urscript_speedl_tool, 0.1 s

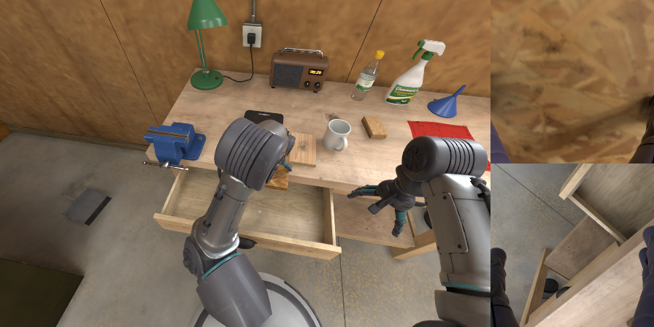R 255 389 160, 0 100 0, -57 0 82, 83, tips 0 -50 96, 8 49 97, -8 49 97. L 91 550 379, 4 97 25, 98 0 -18, 83, tips 0 54 93, 8 -54 94, -8 -55 93. Camera 1505, 0 81 58, 100 0 0

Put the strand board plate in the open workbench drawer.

speedl(in_tool([0.000, 0.000, 0.000, 0.00, 0.00, 0.00]), a=5) # right
rq_move(0) # right
set_thumb([0.000, 0.000, 0.000]) # right
set_index([0.000, 0.000, 0.000]) # right
set_middle([0.000, 0.000, 0.000]) # right
speedl(in_tool([-0.184, 0.075, 0.035, 0.00, 0.00, 0.00]), a=5) # left
rq_move(3) # left
set_thumb([0.000, 0.000, 0.000]) # left
set_index([0.000, 0.000, 0.000]) # left
set_middle([0.000, 0.000, 0.000]) # left
